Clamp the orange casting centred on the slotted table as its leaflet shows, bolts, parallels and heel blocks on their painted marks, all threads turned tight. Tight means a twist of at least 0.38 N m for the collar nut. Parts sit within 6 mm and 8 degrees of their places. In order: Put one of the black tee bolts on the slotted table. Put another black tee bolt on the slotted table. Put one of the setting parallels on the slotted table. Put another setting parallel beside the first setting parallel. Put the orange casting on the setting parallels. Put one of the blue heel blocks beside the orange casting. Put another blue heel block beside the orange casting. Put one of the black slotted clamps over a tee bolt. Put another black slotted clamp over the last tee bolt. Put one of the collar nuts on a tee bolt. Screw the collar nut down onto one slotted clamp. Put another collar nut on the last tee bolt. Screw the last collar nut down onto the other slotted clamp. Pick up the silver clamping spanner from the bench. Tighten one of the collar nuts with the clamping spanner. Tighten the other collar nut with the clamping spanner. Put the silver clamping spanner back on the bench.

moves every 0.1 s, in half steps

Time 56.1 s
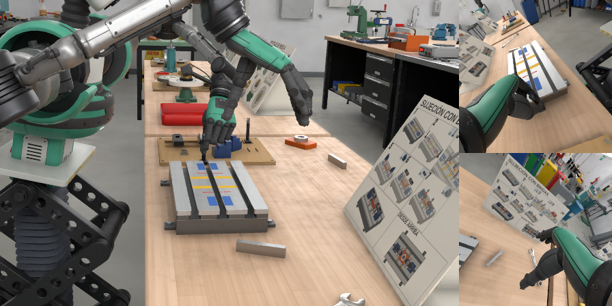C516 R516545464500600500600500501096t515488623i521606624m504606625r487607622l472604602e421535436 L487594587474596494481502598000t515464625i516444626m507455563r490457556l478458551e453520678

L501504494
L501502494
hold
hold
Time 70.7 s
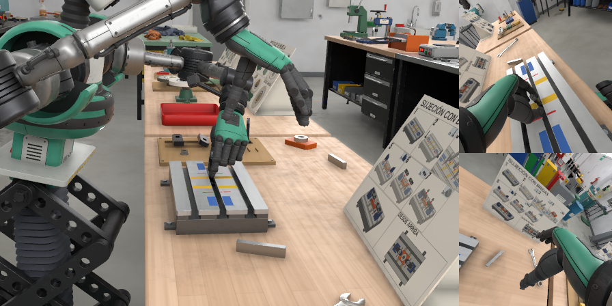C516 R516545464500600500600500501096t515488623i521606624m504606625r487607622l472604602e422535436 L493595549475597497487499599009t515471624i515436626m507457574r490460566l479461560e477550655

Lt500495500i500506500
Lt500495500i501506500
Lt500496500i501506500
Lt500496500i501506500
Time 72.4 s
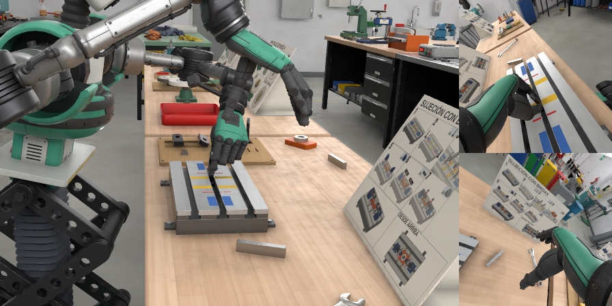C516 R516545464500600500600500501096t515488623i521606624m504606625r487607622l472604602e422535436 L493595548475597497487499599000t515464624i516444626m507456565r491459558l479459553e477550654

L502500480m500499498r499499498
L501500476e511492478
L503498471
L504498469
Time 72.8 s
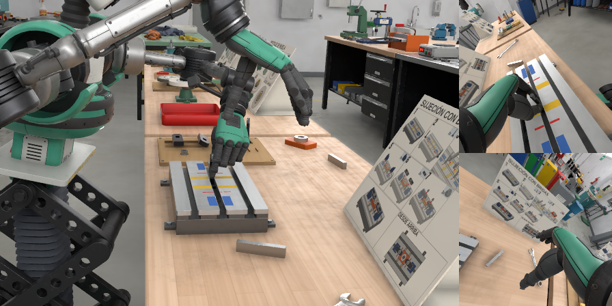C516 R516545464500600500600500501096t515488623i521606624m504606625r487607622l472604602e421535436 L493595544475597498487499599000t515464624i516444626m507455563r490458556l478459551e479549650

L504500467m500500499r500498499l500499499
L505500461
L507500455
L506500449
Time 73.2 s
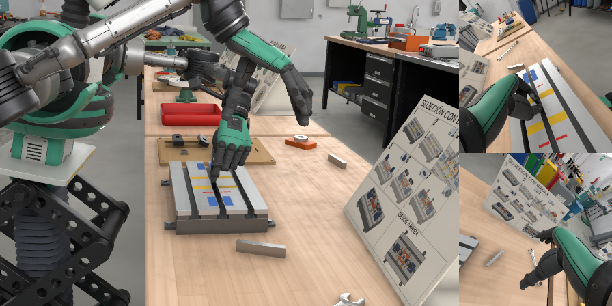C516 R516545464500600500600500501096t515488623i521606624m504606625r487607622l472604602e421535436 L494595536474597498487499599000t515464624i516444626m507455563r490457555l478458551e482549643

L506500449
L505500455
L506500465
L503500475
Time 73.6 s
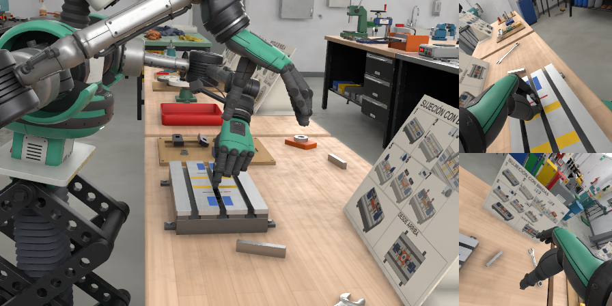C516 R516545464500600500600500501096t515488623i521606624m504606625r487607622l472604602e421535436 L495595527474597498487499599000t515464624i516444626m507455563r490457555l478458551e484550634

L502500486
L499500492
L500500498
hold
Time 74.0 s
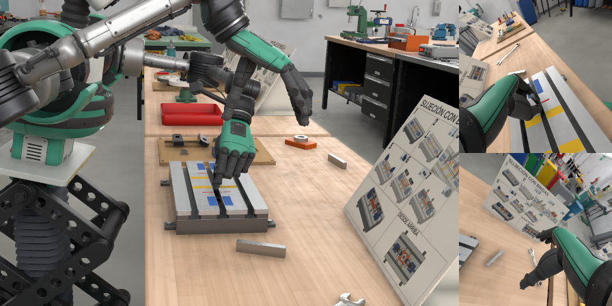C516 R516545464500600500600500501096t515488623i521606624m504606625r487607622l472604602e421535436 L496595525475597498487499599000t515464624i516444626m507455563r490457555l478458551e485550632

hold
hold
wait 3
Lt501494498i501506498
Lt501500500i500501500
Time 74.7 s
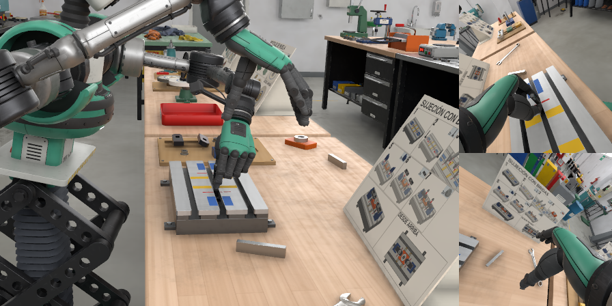C516 R516545464500600500600500501096t515488623i521606624m504606625r487607622l472604602e421535436 L496595525475597497487499599000t515464624i516444626m507455563r490457555l478458551e485550632

Lt500501500i500499500
Lt500501500i500498500
Lt500502500i500498500
Lt500503500i499497500
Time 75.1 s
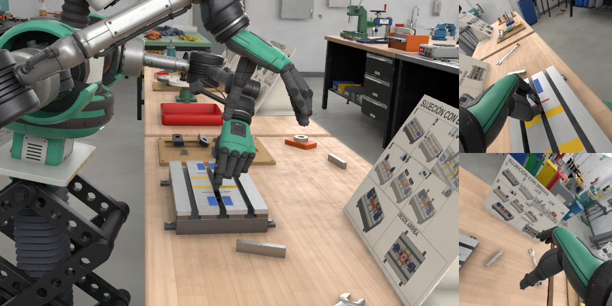C516 R516545464500600500600500501096t515488623i521606624m504606625r487607622l472604602e421535436 L496595525475597497487499599003t514467624i516442626m507455563r490457555l478458551e485550632

Lt500508500i499491500m500501504r500502504l500502503
L500500500t500506500l500501503
Lm499501508r500502507l501502506
Lr500500504l501501503
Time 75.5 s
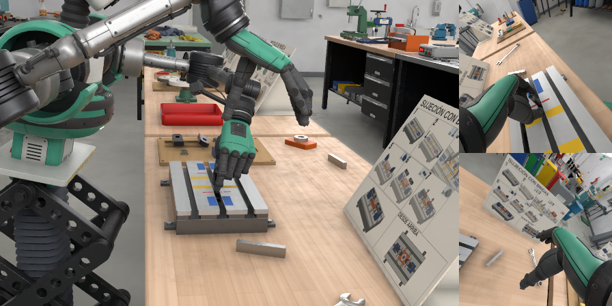C516 R516545464500600500600500501096t515488623i521606624m504606625r487607622l472604602e421535436 L496596525475597497487499599013t514473624i515433626m506457569r490459561l478460555e485550632

Lt501500500r500500503
Lm500500502r500500502l500500502
Li500501499m500500502r500500502
Lm500500502r500500502
Lm500500502r500500502l500500502
Lm500500502
Lr500501501
Lr500501501l501501501
L500500496
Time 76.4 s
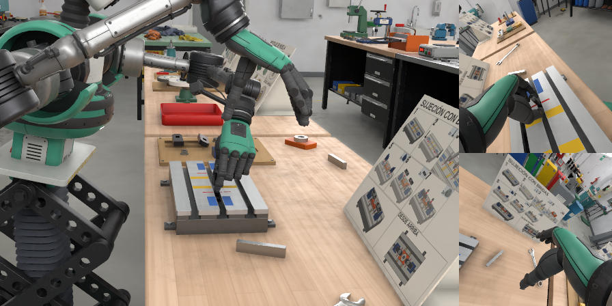C516 R516545464500600500600500501096t515488623i521606624m504606625r487607622l472604602e421535436 L496596525475597497487499599013t515473624i515434625m506457574r490459565l478460559e485550632

L501500492
L501500488
L501500490e503492490
L501498492
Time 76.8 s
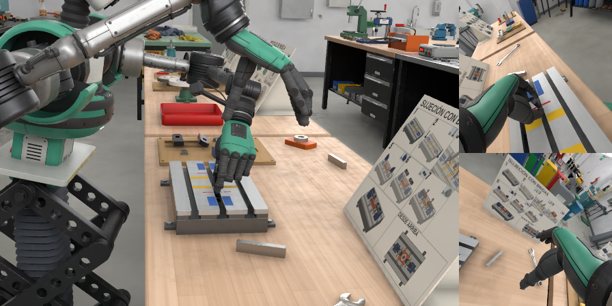C516 R516545464500600500600500501096t515488623i521606624m504606625r487607622l472604602e421535436 L496596523475597498487499599013t515473624i515434625m506457574r490460566l479461560e485550630

L501498494
hold
L500500496
hold
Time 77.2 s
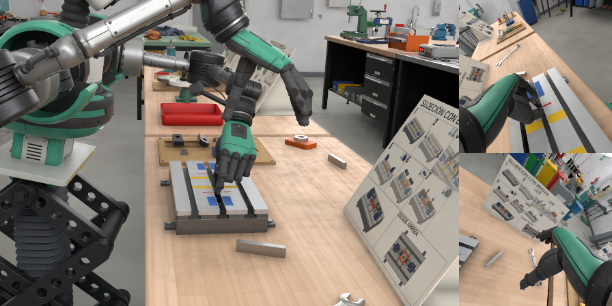C516 R516545464500600500600500501096t515488623i521606624m504606625r487607622l472604602e421535436 L496596522475597498487499599013t515473624i515434625m506457574r490460566l479461560e485549630

hold
L500498504
L499498508
L499498510
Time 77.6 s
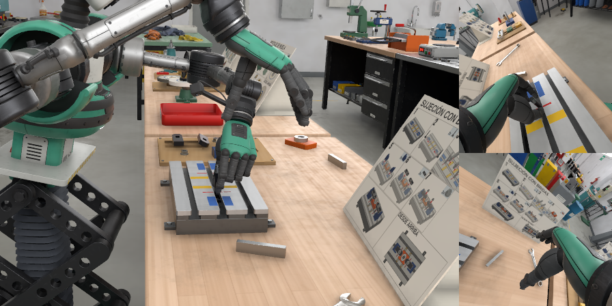C516 R516545464500600500600500501096t515488623i521606624m504606625r487607622l472604602e421535436 L496596522475597497487499599013t515473624i515434625m506457574r490460566l479461560e485549630

L499500508
L499500504
hold
hold
hold
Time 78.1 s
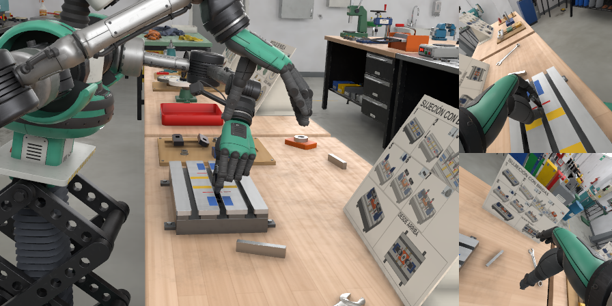C516 R516545464500600500600500501096t515488623i521606624m504606625r487607622l472604602e421535436 L496596523475597497487499599013t515473624i515434625m506457574r490460566l479461560e485549631

L500488500
L500474500
L498450500
L499434504
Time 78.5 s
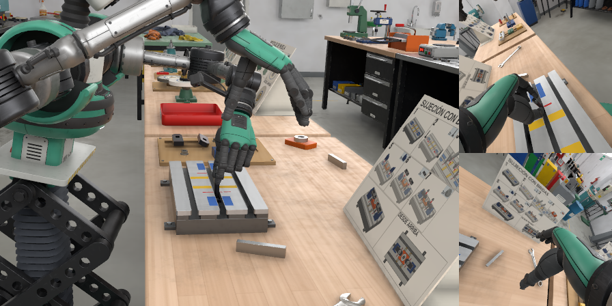C516 R516545464500600500600500501096t515488623i521606624m504606625r487607622l472604602e421535436 L496591523475597497487499599013t515473624i515434625m506457574r490460566l479461560e485547631

L502424518
L505428538e496466531
L509446569e489476556
L514468595e479490577
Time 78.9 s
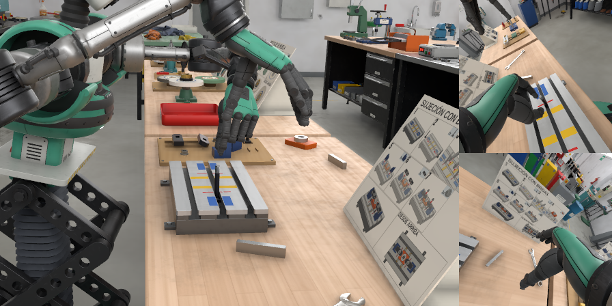C516 R516545464500600500600500501096t515488623i521606624m504606625r487607622l472604602e421535436 L497577533475597497487499599013t515473624i515434625m506457574r490460566l479461560e485541637

L518486611e470504586
L518496615e464508585
L516500615e458508584
L516502615
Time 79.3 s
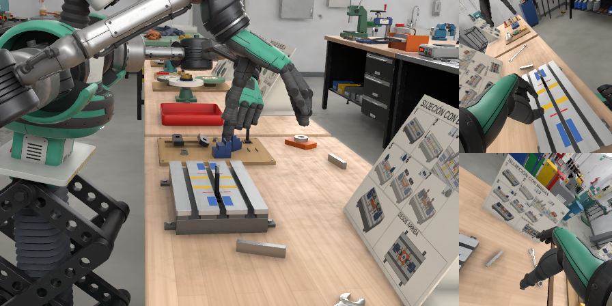C516 R516545464500600500600500501096t515488623i521606624m504606625r487607622l472604602e421535436 L501576553475597497487500599013t515473624i515434625m506457574r490460566l479461560e478542655

L518500615
L518500617
L518500617
L516500617502500500500e447496557
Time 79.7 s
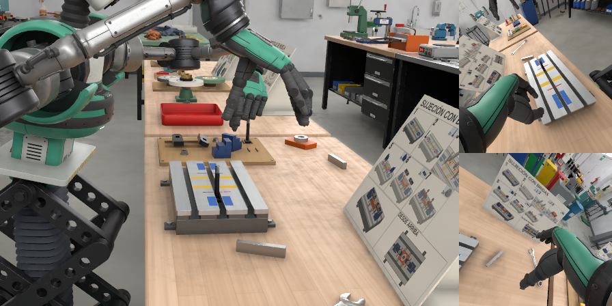C516 R516545464500600500600500501096t515488623i521606624m504606625r487607622l472604602e421535436 L505575578475597497487500599013t515473624i515434625m506457574r490460566l479461560e468544669

L516500615e448492551
L518500615
L518500615
L518500615
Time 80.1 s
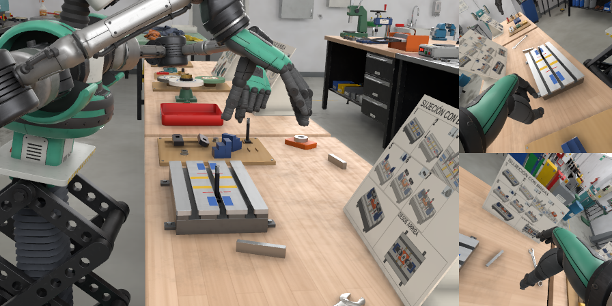C516 R516545464500600500600500501096t515488623i521606624m504606625r487607622l472604602e421535436 L509575601475597497487500599013t515473624i515434625m506457574r490460566l479461560e457543678

L518498615
L518498615
L516498615e472490518
L516500615
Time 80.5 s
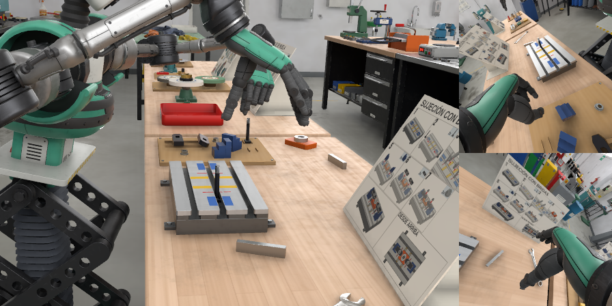C516 R516545464500600500600500501096t515488623i521606624m504606625r487607622l472604602e421535436 L513575621475597497487500599013t515473624i515434625m506457574r490460566l479461560e450543683

L518498615
L518500613
L518500613
L516500611
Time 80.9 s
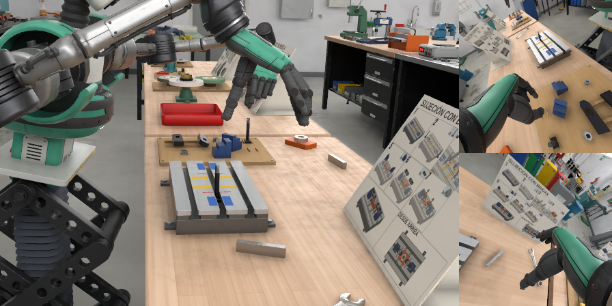C516 R516545464500600500600500501096t515488623i521606624m504606625r487607622l472604602e421535436 L517575647475597496487500599013t515473624i515434625m506457574r490460566l479461560e448542684

L515506603
L513514589e511496493
L512530563e511498493
L507538539
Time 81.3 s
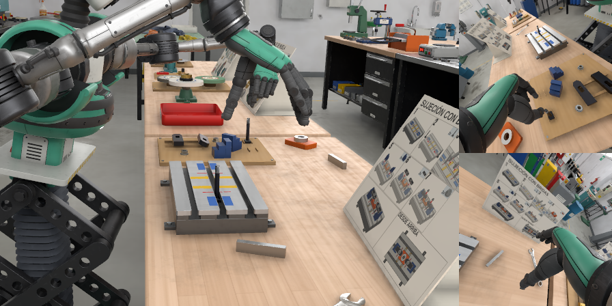C516 R516545464500600500600500501096t515488623i521606624m504606625r487607622l472604602e421535436 L520579663475597496487500599013t515473624i515434625m506457574r490460566l479461560e450542683

L504536518
L503522506
L500512500
hold
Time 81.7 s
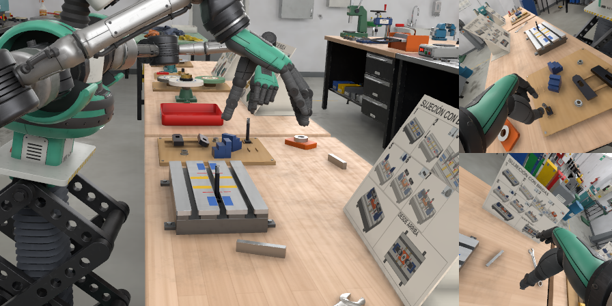C516 R516545464500600500600500501096t515488623i521606624m504606625r487607622l472604602e421535436 L520583664475597497487500599013t515473624i515434625m506457574r490460566l479461560e450543683

hold
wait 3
L498504498
L496510499
L494522497
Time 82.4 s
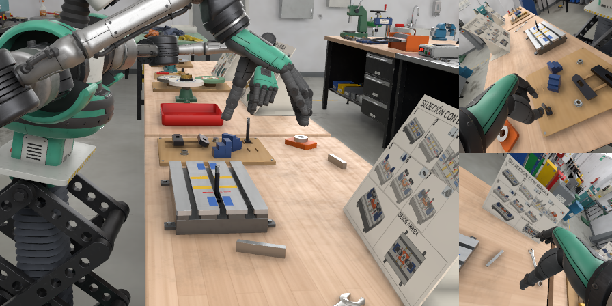C516 R516545464500600500600500501096t515488623i521606624m504606625r487607622l472604602e421535436 L520584664475597497487499599013t515473624i515434625m506457574r490460566l479461560e450543683

L492532497500502500500
L494542499
L496544500
L498544502
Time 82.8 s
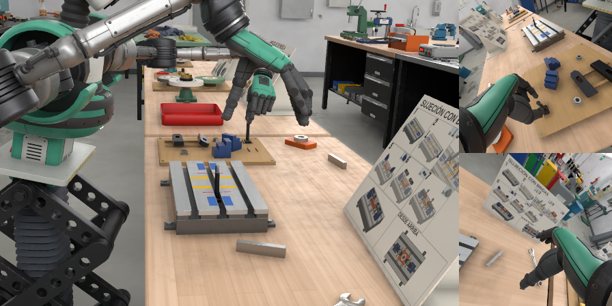C516 R516545464500600500600500501096t515488623i521606624m504606625r487607622l472604602e421535436 L519590664475597497488500599013t515473624i515434625m506457574r490460566l479461560e449546684

L500540500
L500534500
L500526500
L500516500
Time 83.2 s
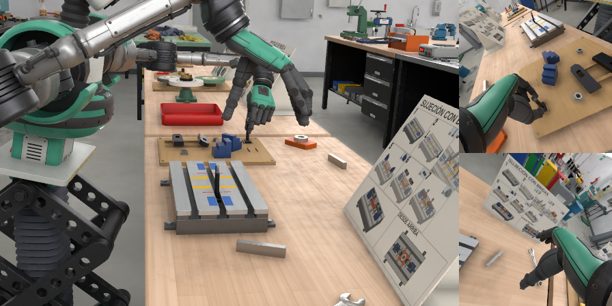C516 R516545464500600500600500501096t515488623i521606624m504606625r487607622l472604602e421535436 L518598664475597497488500599013t515473624i515434625m506457574r490460566l479461560e449548683

L500510500
hold
hold
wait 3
Lt500495500i500504500
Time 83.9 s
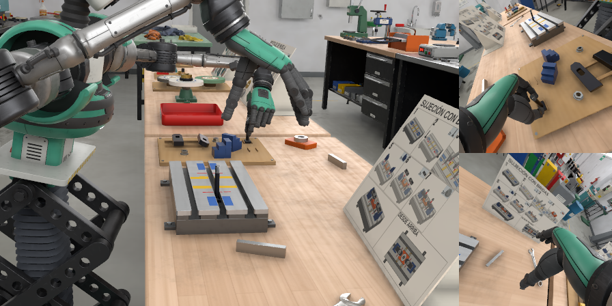C516 R516545464500600500600500501096t515488623i521606624m504606625r487607622l472604602e421535436 L518600664475597497488500599013t515473624i515434625m506457574r490460566l479461560e449548683

hold
Lt500495500
Lt500495500i500504500
Li500504500
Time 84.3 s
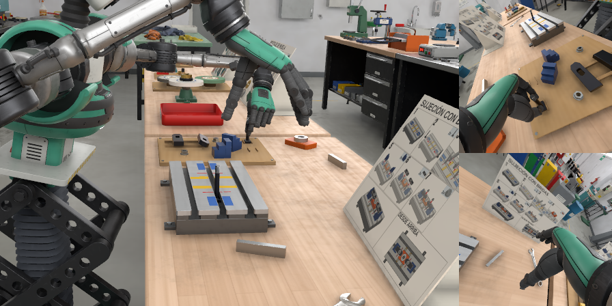C516 R516545464500600500600500501096t515488623i521606624m504606625r487607622l472604602e421535436 L518600664475597497488500599006t515468624i515437625m506457574r490460566l479461560e449548683

Lt499496500i500504500
Lt500495500i501504500
Lt500495500i501504500
Lt500500499i500505500
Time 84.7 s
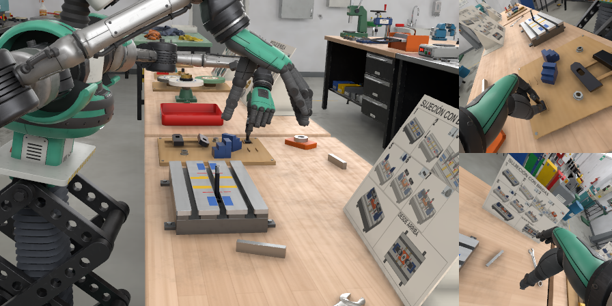C516 R516545464500600500600500501096t515488623i521606624m504606625r487607622l472604602e421535436 L518600664475597497488500599000t515464625i516441626m506457574r490460566l479461560e449548683

Lt500496499i500504499
Lt501491497i501507497m500500498r500500498l500499498
Lt502486496i502510496m500500497r500500497l501500497
hold
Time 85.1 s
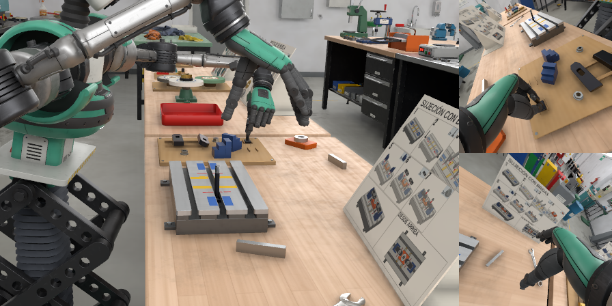C516 R516545464500600500600500501096t515488623i521606624m504606625r487607622l472604602e421535436 L518600664475597497488500599000t515463625i516443625m506457573r490460565l479461558e449548683

Lt501488496i502511496m500500497r500500497l501500497
Lm500500497r500500497
Lm500500497l500500497
Lm500500497r500500497l500500498
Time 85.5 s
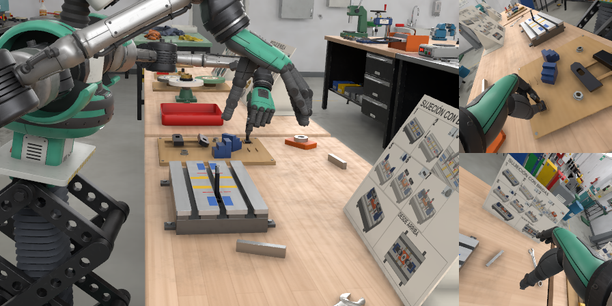C516 R516545464500600500600500501096t515488623i521606624m504606625r487607622l472604602e421535436 L518600664475597497488500599000t515462624i516443625m506457569r490460561l479461555e449548683

L500498500
L500490500m500500497r500499497l500499498
L500476500
L498454496m500500497l500499498
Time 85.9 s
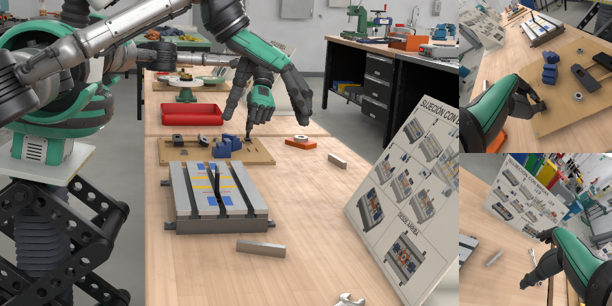C516 R516545464500600500600500501096t515488623i521606624m504606625r487607622l472604602e421535436 L519597664475597497488500599000t515462624i516443625m506456566r490459558l479460552e449548683

L497436492r499499498
L491428475
L482436456m500499498l500499499e481478512
L471456429r500498499e474482515
